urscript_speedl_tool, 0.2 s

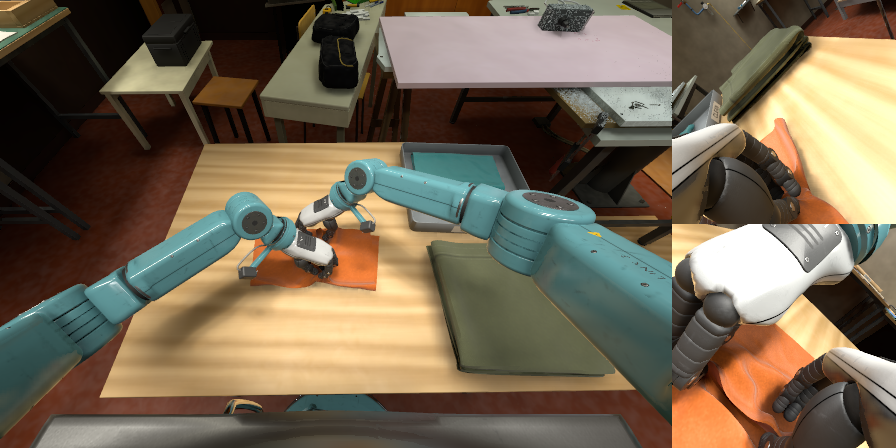R -44 564 355, 0 100 0, -100 0 0, 23, tips 16 30 123, 21 67 124, 4 70 124. L -44 558 257, 0 100 0, -100 0 0, 0, tips 14 -43 121, 22 -57 124, 4 -59 125. Base. Head 0 55. Camera 1302, 0 82 57, 100 0 0

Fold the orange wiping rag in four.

speedl(in_tool([0.000, 0.001, -0.015, 0.00, 0.00, 0.00]), a=5) # right
rq_move(168) # right
set_thumb([-0.008, -0.066, 0.012]) # right
set_index([0.000, 0.038, 0.007]) # right
set_middle([0.000, 0.020, 0.007]) # right
speedl(in_tool([0.000, 0.000, -0.006, 0.00, 0.00, 0.00]), a=5) # left
rq_move(162) # left
set_thumb([0.000, 0.049, 0.006]) # left
set_index([-0.010, -0.039, 0.003]) # left
set_middle([0.000, -0.023, 0.001]) # left
set_base([0.000, 0.000, 0.00])
set_head([0.00, 0.00])
